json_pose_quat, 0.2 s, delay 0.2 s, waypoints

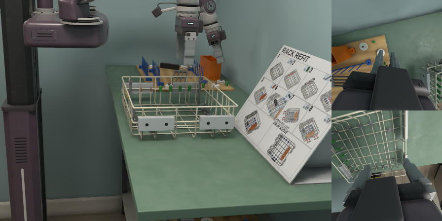R 363 -299 226, 0 0 -100, 0 -100 0, 94. L 628 152 133, 31 -14 -94, -39 -92 1, 22. Base. Camera 70 -1498 459, 19 93 -31, 98 -18 4
{"right": {"position": [0.363, -0.299, 0.226], "rotation": [0.000, -1.000, 0.000, 0.000], "gripper": 0.094}, "left": {"position": [0.628, 0.152, 0.133], "rotation": [0.039, 0.966, -0.195, 0.168], "gripper": 0.022}, "base": [0.000, 0.000, 0.000]}

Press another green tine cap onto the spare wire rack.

{"left": {"position": [0.681, 0.193, 0.058], "rotation": [0.001, 0.982, -0.001, 0.189]}}
